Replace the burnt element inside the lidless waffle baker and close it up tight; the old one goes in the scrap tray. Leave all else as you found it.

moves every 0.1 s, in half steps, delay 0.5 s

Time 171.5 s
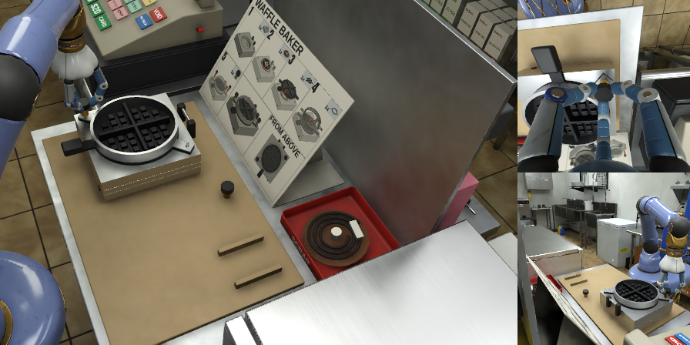C548 R421702474500600500526500597022t500481645i516510645m483509645e423627394

R500496500499614498500t500534477i460474461m540479462
R499496498500614500500
R500496500500614500500
R502496499500614500500
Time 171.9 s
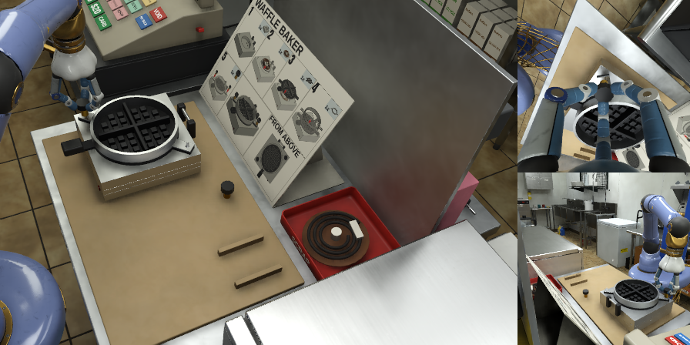C548 R421702474500600501590500543022t500481645i516510645m483509645e417625394

R500496500499616498500
R500496500499616498500
R502496499500608500500e488498501
R500496497500566500500
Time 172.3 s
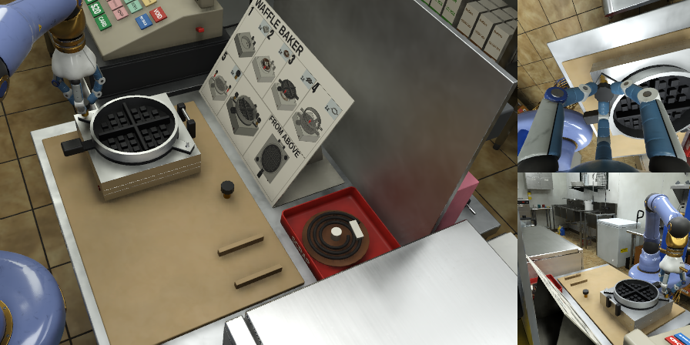C548 R421702474500600500591500460022t500481645i517510645m484509645e412624394

R502496499500522500500
hold
R500496497500500500500t500530482i464477469m536481469
Rt500528484i466478472m535482472
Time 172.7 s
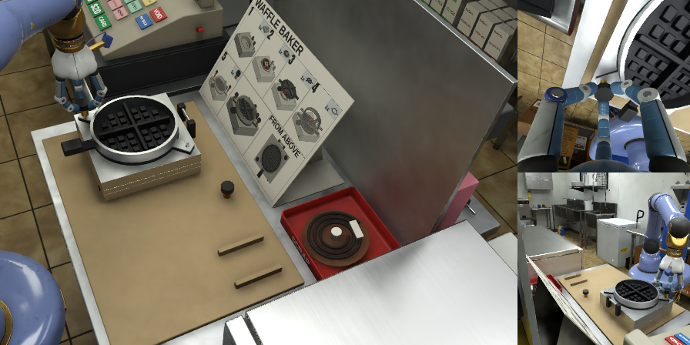C548 R421702474500600500528500404022t500481645i517510645m484509645e408623396

Rt500523487i471481479m529485479
R502496499500498500500t500508497i489493495m511494495
R502496499500496500500t500500499i500501500m500501500
R502496499500494500500t500499500i501501500m499501500
R500496500500484500500t500499499m499501499
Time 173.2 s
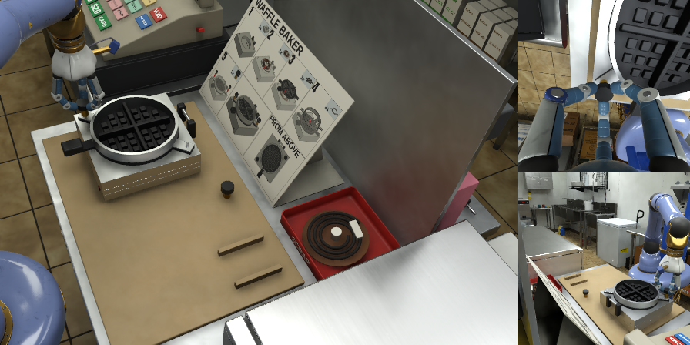C548 R421702474500600500510500400023t500481645i517510646m484509645e407623396

R500498500500446500500t500499499i501500499m499501499
R500500500500408500500t500497499i503501499m498502499
R500500500500388500500
R499500498498384501500i502501500m499501500
R500500500498386501500t500499501i502501501m498501501
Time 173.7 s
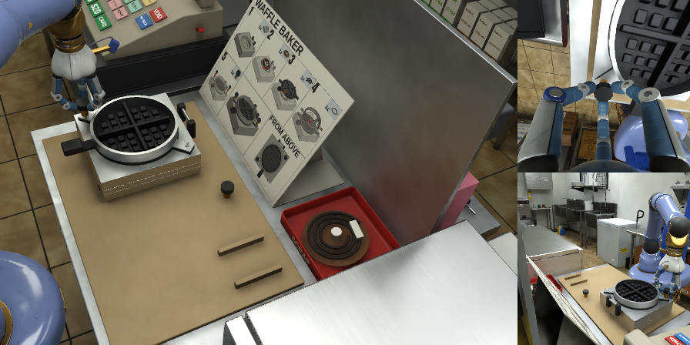C548 R421702474500600500512500401027t500478646i518511646m481510646e407623395

R500500500501386502500t500499501i502501501m498501501e527506496
R500500500501384502500t500499501i502501501
R502500499500384500500t500499501m499501501
R500500500500384500500t500499501
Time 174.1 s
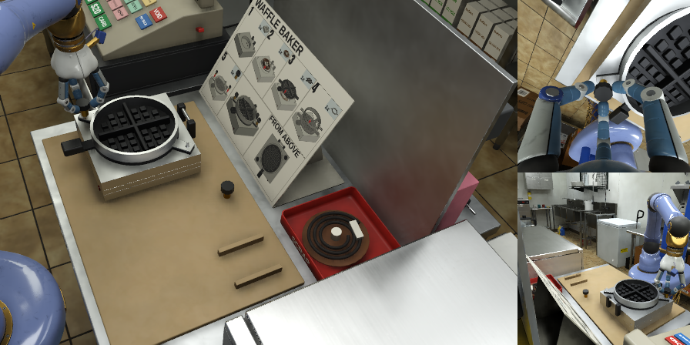C548 R421702474500600500566500425032t500476645i520512645m479511645e409623395

R499500498498386501500
R499500498498386501500
R500500500500384500500e530510498
R500498500500384500500
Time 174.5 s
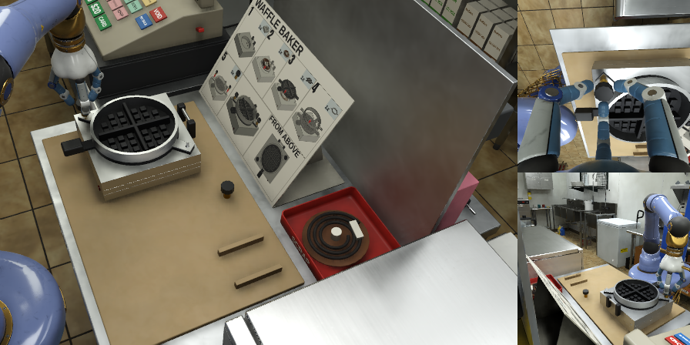C548 R421702474500600500600500501036t500474646i522513646m478512646e414625394

R502500499500384500500
R500500500498386501500
R500500500498386501500
R500500500501384502500
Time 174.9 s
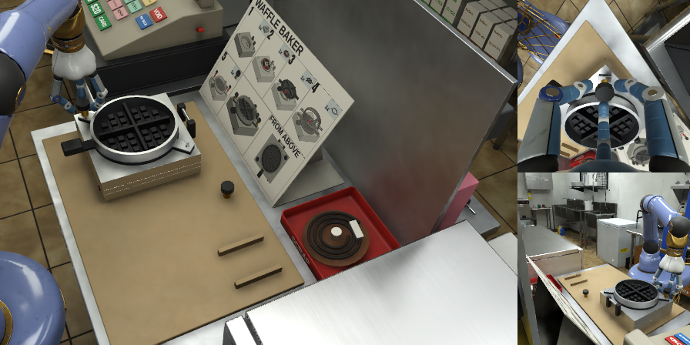C548 R421702474500600500564500577037t500473647i523513646m477513647e418626394

R500500500500384500500e534520500
R500500500500386500500
R500500500500386500500
R499500498500384500500
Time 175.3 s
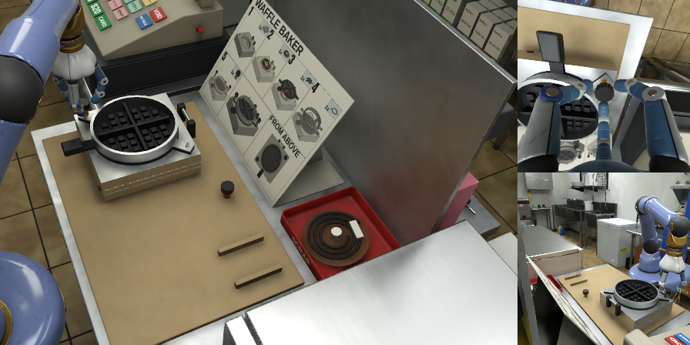C548 R421702474500600500483500598037t500473647i523513647m477513647e425628393

R500500500500384500500
R500500500500386500500e531530505
R500500500500386500500
R500500500500384500500
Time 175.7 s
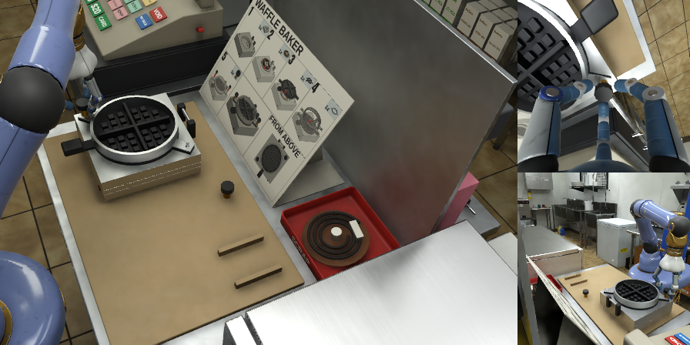C548 R421702474500600500414500551037t500473647i523513647m477513647e431632393

R500500500500392500500m499500500
R499500498500434500500
R500500500500476500500
R500500500
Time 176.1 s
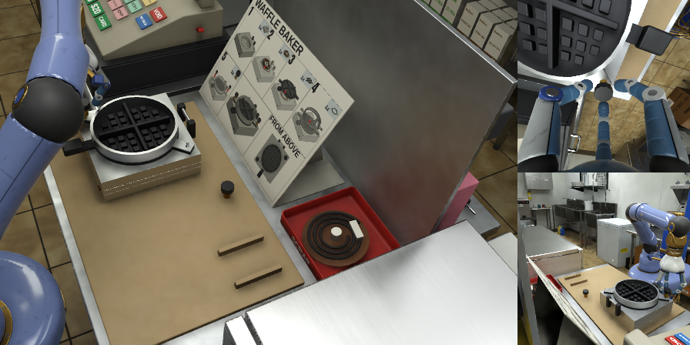C548 R421702474500600500406500467037t500473647i523513647m477513647e437637394

hold
Rt500503500i498499500m503499500
R500498500500502500500t500505500i496498500m505498500
Rt500505500
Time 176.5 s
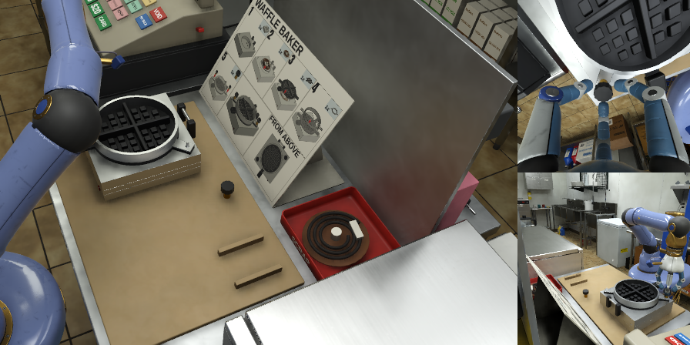C548 R421702474500600500451500413038t500473647i523513647m476513647e442642395

R500500500500502500500t500505500i496498500m505497500
Rt500505500i496497500m505497500
R499500498500502500500t500508497i491495496m509495496
R499500498500504500500t500520489i476486485m524486484
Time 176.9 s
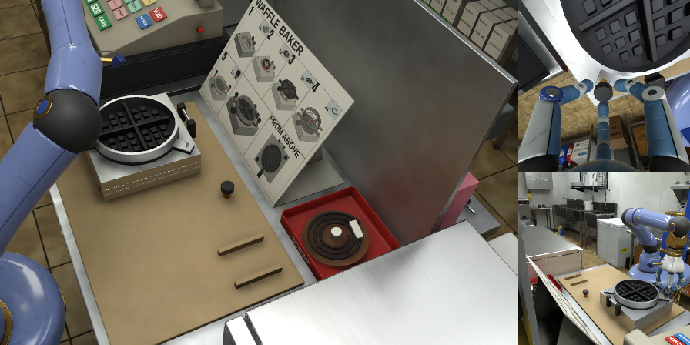C548 R421702474500600500452500412036t500474647i522513647m477513647e442642395

R500500500500508500500t500529482i467481474m533481473
R500498500500518500500t500527484i469482477m531482477e500500500
R499498498500556500500t500527484i468482476m531481476
R499498498500594500500t500528482i465481473m532479473
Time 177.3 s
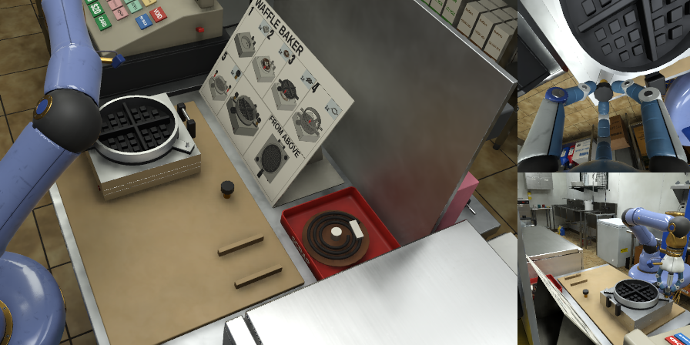C548 R421702474500600500451500413027t500479647i519511647m482511647e442642395

R499496498500612500500t500529481i464481471m534478471
R499496498500614500500e477476495
R499496498500614500500t500530481i464481470m534478470
R499496498500616500500t500530480m535478469
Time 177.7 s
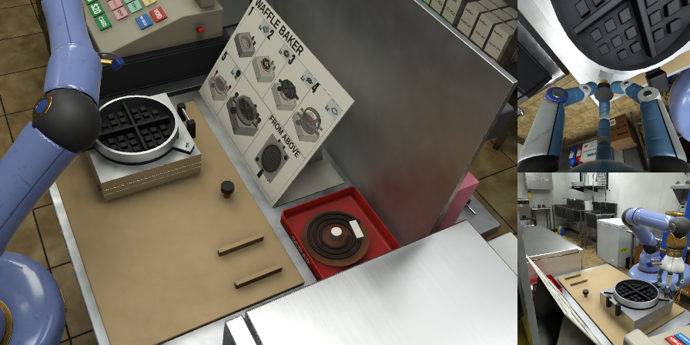C548 R421703474500600500441500419023t500481646i518509646m484511646e442642395

R499496498500616500500t500531480i463480469m536477468
R499496498500614500500
R499496498500614500500t500531479i462480468m536477467e473482500
R499496498500614500500
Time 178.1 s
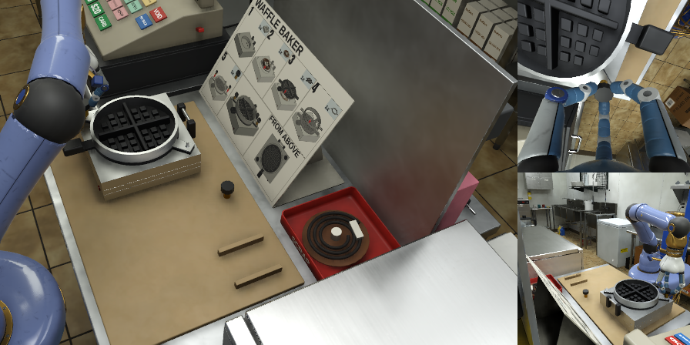C548 R421703474500600500401500489023t500481646i517509645m484510646e437637394

R500496500500614500500i463480468
R500496500500614500500
R500496500500616500500i462479467m537477466
R500496500500616500500e477490502
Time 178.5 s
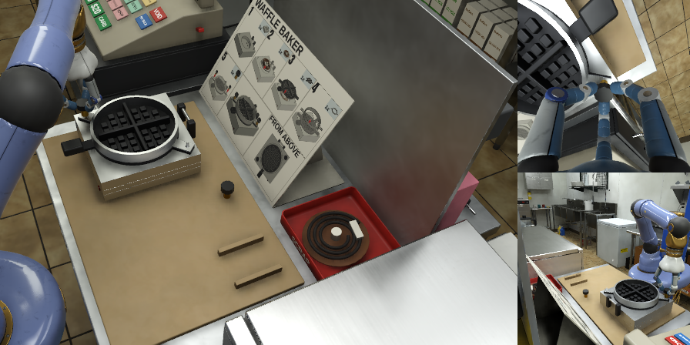C548 R421703474500600500427500569022t500481646i517509645m484510646e430631393

R500496500500614500500
R500496500500614500500
R500496500499616498500
R500496500499616498500
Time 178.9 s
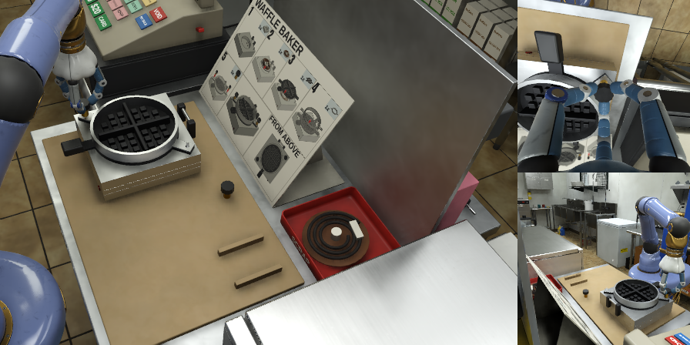C548 R421703474500600500505500600022t500481645i517509645m484510646e424628393

R502496499500614500500
R502496499500614500500
R500496497500614500500t500532479i461481467m536476466e486494500
R500496497502616499500
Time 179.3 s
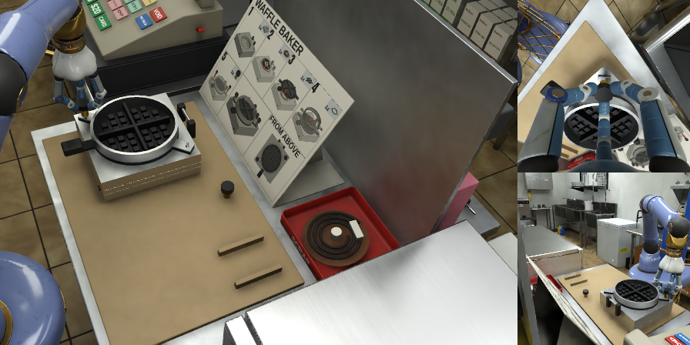C548 R421703474500600500579500561022t500481645i517509645m484510646e418626394

R502496499500614497500
R500496497499614498500
R500494497500614500500
R500494497500608500500
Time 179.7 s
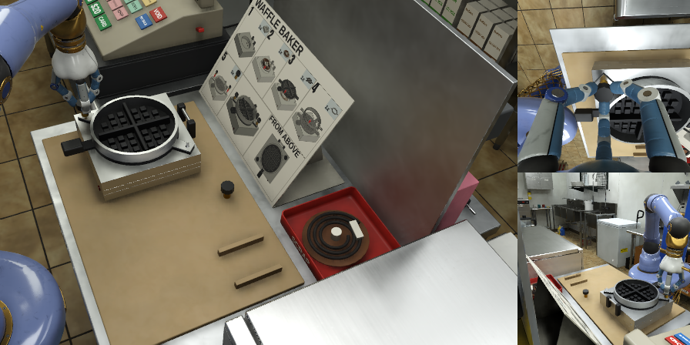C548 R421703474500600500598500480022t500481645i517509645m484510646e413624395

R500494497500568500500
R499494498500524500500
hold
hold
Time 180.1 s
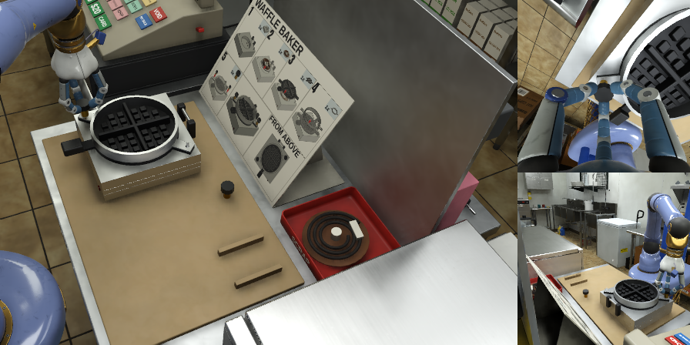C548 R421703474500600500548500412022t500481645i517509645m483510646e409623395

Rt500525486i469484478m530481477
R500496497500496500500t500509496i488494494m511492494
R500496497500492500500t500499500i500500501m500500501
R499496498500484500500t500499500i501501500m499501500
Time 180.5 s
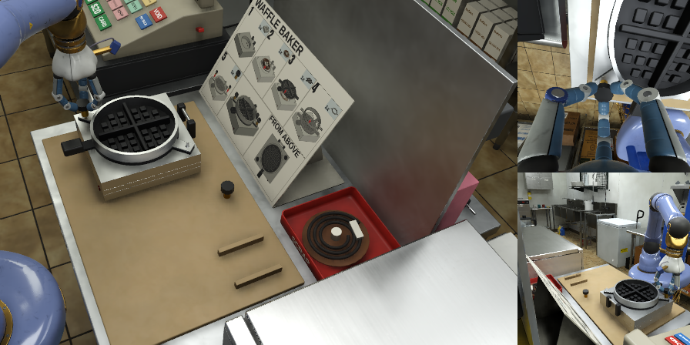C548 R421703474500600500509500400022t500481645i517510645m483510646e407623396

R499498498500446500500t500499500i502501500
R500500500500406500500t500499499m499502499
R502500499500390500500t500497499i503501499m497502499e524504495
R500500500500386500500t500497499i503501499
R500500500500386500500m498501500
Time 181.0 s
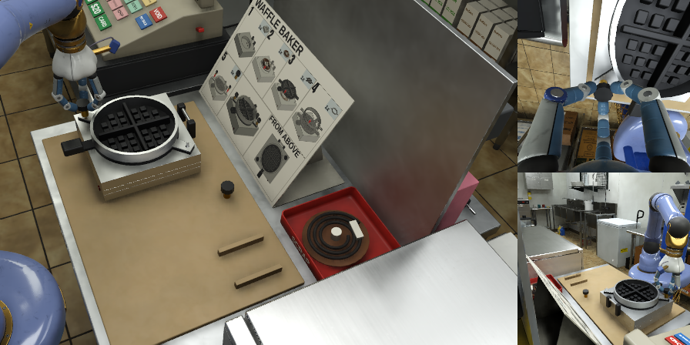C548 R421702474500600500514500401026t500479646i518510646m481510647e407623396

R500500500500384500500t500498501i502501501m498501501
R502500499500384503500
R500500500500386503500i501501501m498501501
R500500500500386500500t500499500i501501500
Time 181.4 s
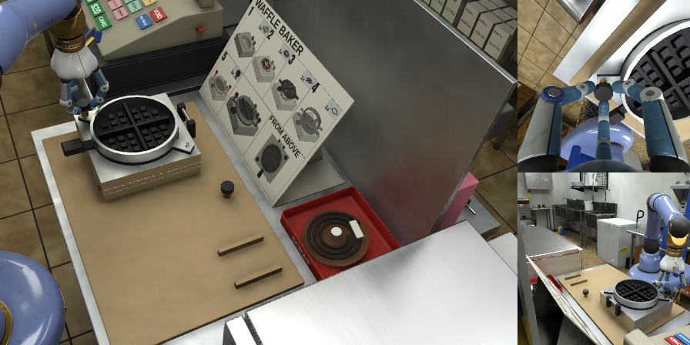C548 R421702474500600500573500432031t500476645i520512646m480512646e410623395

R499498498500386500500t500499500e527508496
R499498498500384500500
R500500500500384500500
R500500500498384501500
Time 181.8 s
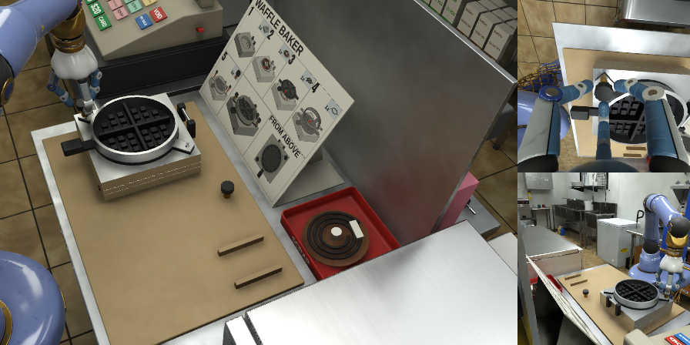C548 R421702474500600500599500512036t500474646i523513646m478513646e414624394

R500500500498386501500
R500500500500386500500e532516500
R500500500500386500500
R503500500500384500500
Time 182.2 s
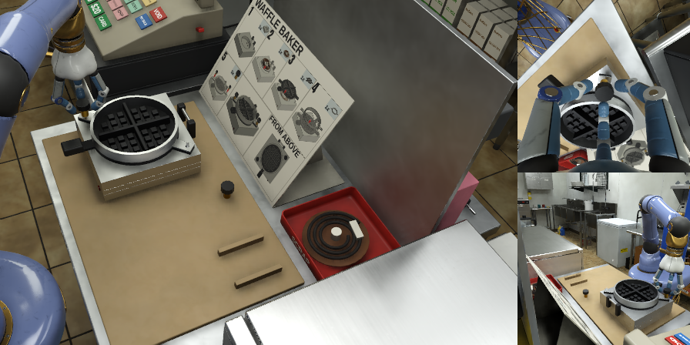C548 R421702474500600500555500584038t500473646i523514646m477513647e419626394

R500500500498386501500
R497500500498386501500
R500500500500386500500
R500500500500384500500e533524501
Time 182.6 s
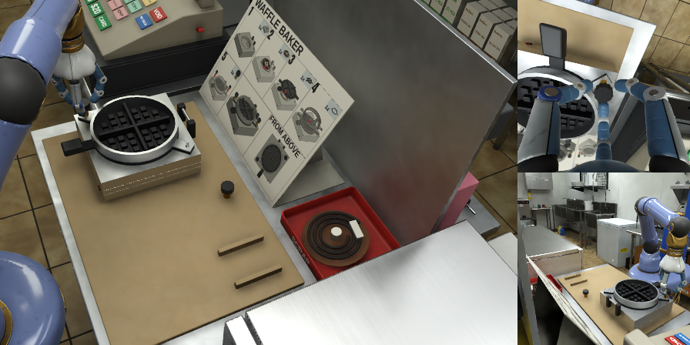C548 R421702474500600500472500596038t500473646i523514646m477513647e425628393

R500500500500384500500
R500500500500384500500
R499500498500384500500
R500500500500386500500e531530505
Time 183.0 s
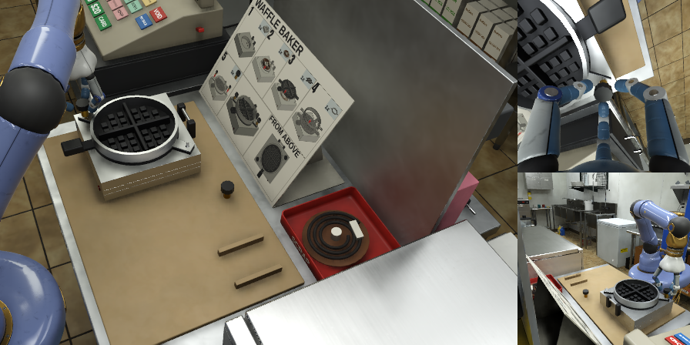C548 R421702474500600500409500541038t500473646i523514646m477513647e431632394

R500500500500394500500
R500500500500434500500
R500500500500476500500
hold
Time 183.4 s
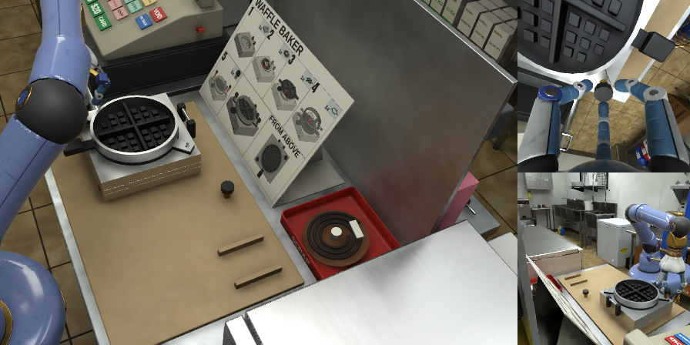C548 R421702474500600500410500456038t500473646i523514646m477513647e437637394

hold
Rt500502501i499499501m503499500
R499500498500502500500t500508501i494496501m505497500
Rt500505500i495497500
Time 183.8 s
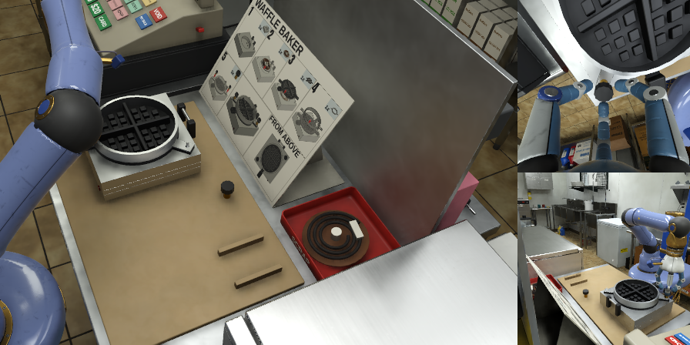C548 R421702474500600500452500412038t500473646i523514646m477513647e442642395

R502498499500502500500t500506500i495497500m505497500
Rt500503499i498499499m502499499
R500498500500504500500t500515493i483490491m517490491
R499500498500508500500t500526485i470482478m530482478
R499500498500518500500t500531481i465480472m535479472
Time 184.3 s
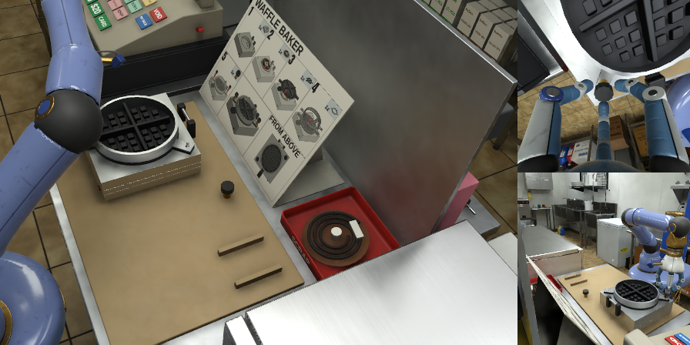C548 R421702474500600500452500412035t500475647i522513647m478513647e442643395

R499498498500556500500t500525486i471484480m528483480
R500498500500594500500i471483479m529482479
R499498498500612500500t500528483i468481475m532480475e477476495
R499498498500614500500t500531480i465479470m535478470
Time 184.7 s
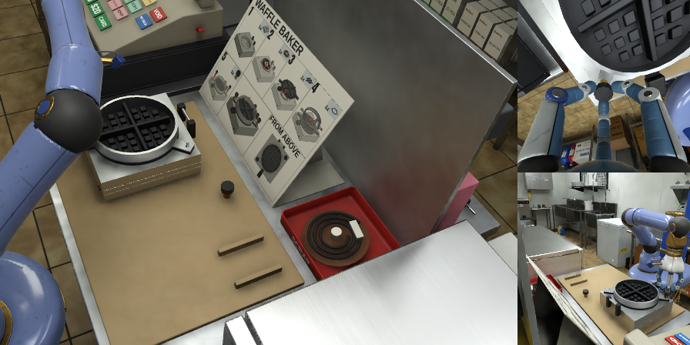C548 R421702474500600500450500413026t500479647i518510646m482511647e442642395

R500498500500614500500
R500496500500616500500
R500496500500614500500t500531480i464479470e473480497
R499496498500614500500m536477469
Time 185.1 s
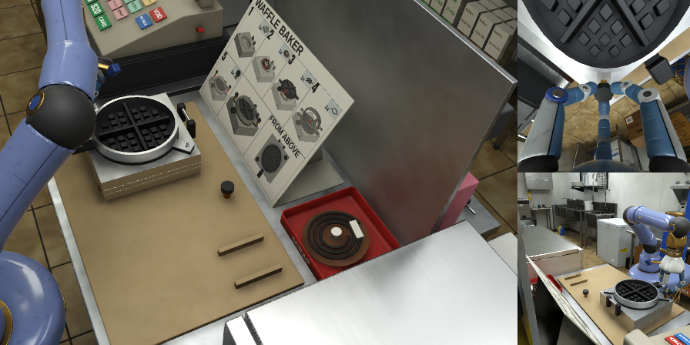C548 R421703474500600500420500439023t500481646i517510645m483510646e439639395

R499496498500614500500t500532479i464479469
R499496498500616500500m536477468
R500496500500616500500
R500496500500616500500e476488500
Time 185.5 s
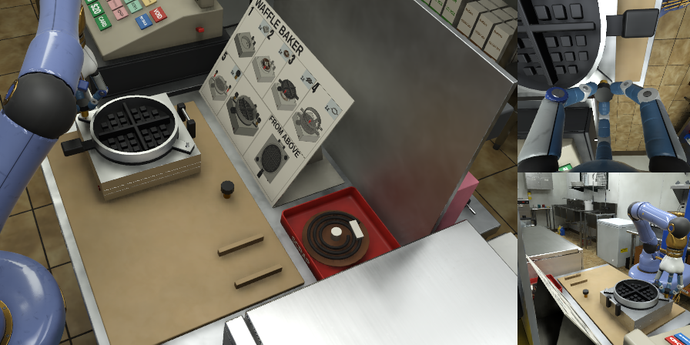C548 R421703474500600500402500521023t500481646i516510645m484510645e433634394

R500496500500614500500
R502496499500614500500
R500496497499616498500
R500496497499614498500
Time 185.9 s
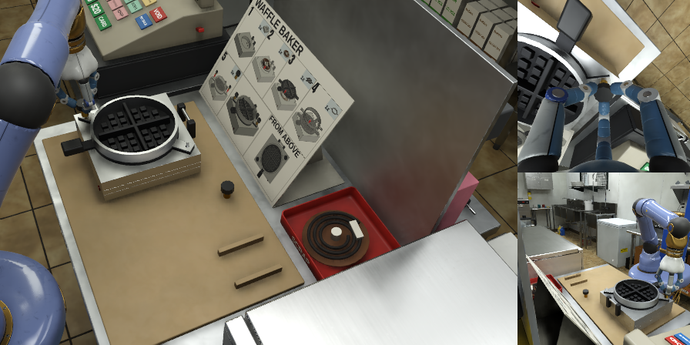C548 R421703474500600500452500588023t500481646i516510645m483510646e427630393

R500496500500614500500
R502496499502614499500e483492500
R500496497502616499500
R500496497500616500500
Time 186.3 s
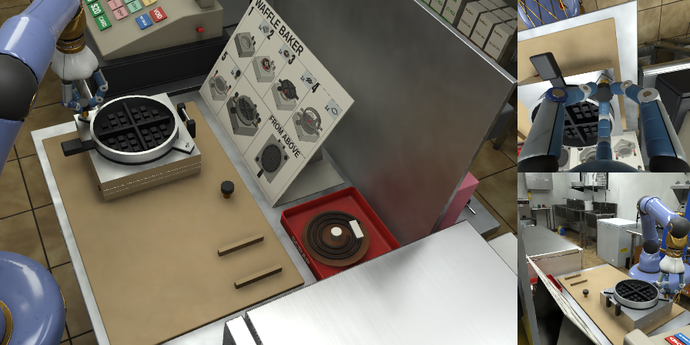C548 R421703474500600500536500593022t500481646i516510645m484510645e421627394

R500496497500614500500
R500496497499616498500
R500496497499616498500
R500496497500614500500
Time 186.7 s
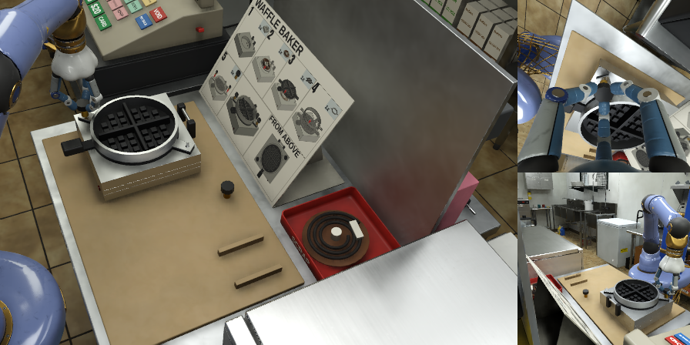C548 R421703474500600500594500533022t500481646i516510645m484510645e416625394

R500496497500614500500
R500496500499608498500
R499496498499568498500
hold
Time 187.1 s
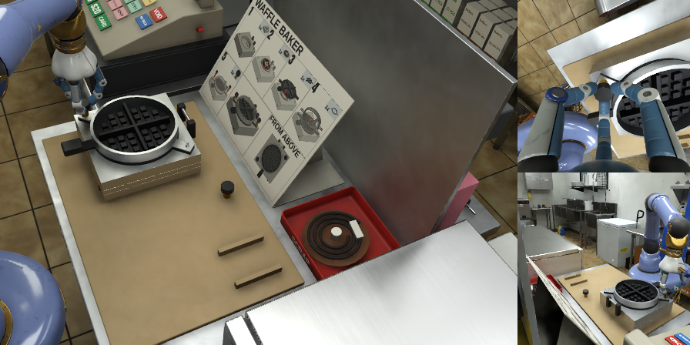C548 R421703474500600500586500449022t500481646i516510645m484511645e411624395

Rt500530481i466479472m533477471
Rt500527484i469481476m530479475
Rt500519491i478486487m521484486
R500496497500498500500t500507497i492495496m508494496
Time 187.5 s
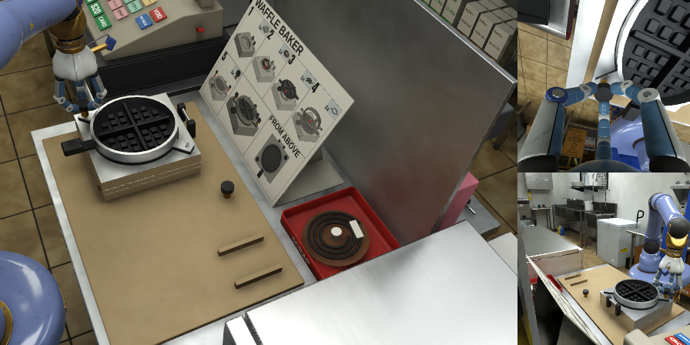C548 R421703474500600500520500402022t500481646i516510645m484511645e407623396

R499496498500496500500t500499500i500501500m500501500
R500498500500494500500i501501500m500501500
R500498500500484500500t500499499m499501499
R499500498500446500500t500499499i501500499m499501499e515502497
R499500498500408500500t500496500i504501500m497502500
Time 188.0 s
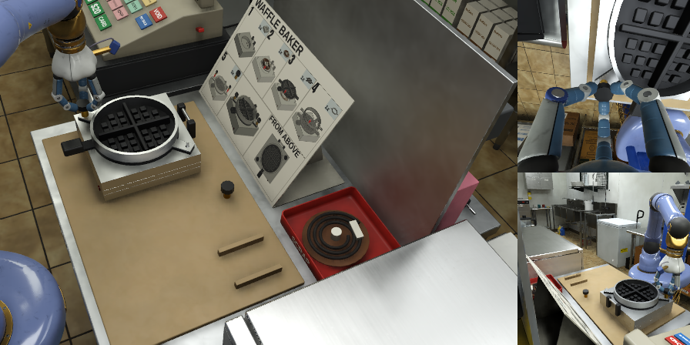C548 R421703474500600500510500400023t500481646i516510645m483510646e406623396

R502500499500390500500t500495500i505501500m496502501
R500500500500386500500
R500500500498386501500t500498500
R500498500498386501500m498501500
